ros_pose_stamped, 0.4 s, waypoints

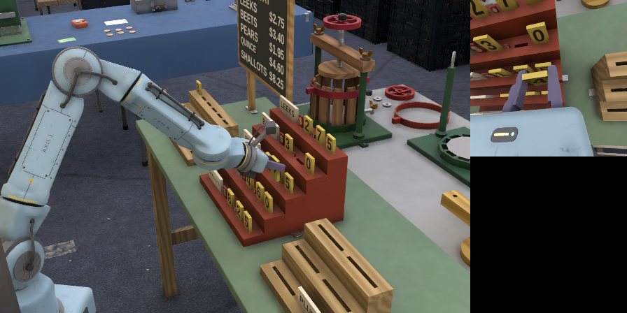R 411 -524 198, 49 -73 -48, -83 -56 0, 33. Base. Camera -798 -641 893, 86 16 -48, 17 -99 -3
pose: {position: {x: 0.4109, y: -0.5242, z: 0.1984}, orientation: {x: 0.759, y: -0.402, z: 0.451, w: 0.242}}
gripper: {position: 0.0329}
base: {forward: 0.0000, left: 0.0000, turn_left: 0.000}

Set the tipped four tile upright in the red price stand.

pose: {position: {x: 0.4873, y: -0.5682, z: 0.2216}, orientation: {x: 0.748, y: -0.421, z: 0.447, w: 0.252}}
gripper: {position: 0.0000}
